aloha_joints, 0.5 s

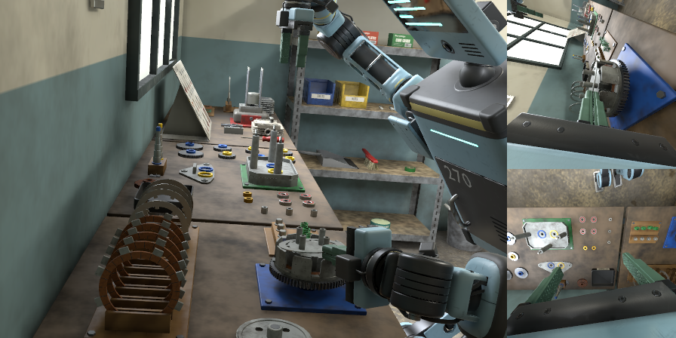R joints 169 49 -97 92 -58 115 -131, 459 -297 361, 0 0 -100, 0 100 0, 110. L joints 69 54 -29 88 135 -68 13, 559 259 92, 17 -97 -18, -3 18 -98, 0. Torso joints 282. Base. Camera 945 1065 434, -28 -93 -24, -96 27 8
[1.196, 0.948, -0.502, 1.535, 2.361, -1.181, 0.232, 0.00, 2.954, 0.850, -1.688, 1.604, -1.017, 2.008, -2.293, 1.00, 0.282, 0.000, 0.000, 0.000]

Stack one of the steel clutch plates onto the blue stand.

[1.192, 0.978, -0.477, 1.507, 2.384, -1.231, 0.220, 0.00, 2.955, 0.847, -1.688, 1.604, -1.016, 2.008, -2.290, 1.00, 0.282, 0.000, 0.000, 0.000]
